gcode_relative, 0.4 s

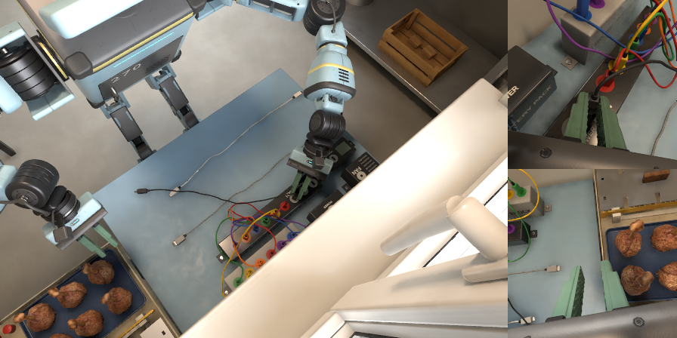R 474 -335 198, 57 6 -82, 10 -99 0, 22. L 630 122 63, 30 -65 -70, -91 -41 0, 12. Base. Camera 780 -191 991, -28 27 -92, 64 77 3

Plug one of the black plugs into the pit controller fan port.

T2 G91 G1 X0.1 Y0.0 Z-11.2 A0.0 B0.0 C0.0 S0.0
